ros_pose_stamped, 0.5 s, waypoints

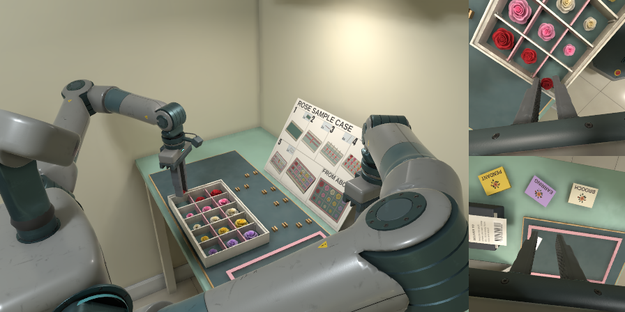R 627 -255 173, 0 0 -100, -99 13 0, 34. L 452 308 78, 1 1 -100, -80 -60 -1, 23. Base. Camera 76 -581 727, 48 73 -49, 82 -57 -5
right_pose: {position: {x: 0.6271, y: -0.2554, z: 0.1732}, orientation: {x: -0.659, y: 0.752, z: -0.001, w: 0.002}}
right_gripper: {position: 0.0337}
left_pose: {position: {x: 0.4524, y: 0.3077, z: 0.0775}, orientation: {x: -0.893, y: 0.449, z: -0.001, w: 0.005}}
left_gripper: {position: 0.0227}
base: {forward: 0.0000, left: 0.0000, turn_left: 0.000}

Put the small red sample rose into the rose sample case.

right_pose: {position: {x: 0.6270, y: -0.2551, z: 0.1730}, orientation: {x: -0.659, y: 0.752, z: -0.001, w: 0.003}}
left_pose: {position: {x: 0.4458, y: 0.2969, z: 0.0643}, orientation: {x: -0.894, y: 0.449, z: -0.001, w: 0.000}}
left_gripper: {position: 0.0156}
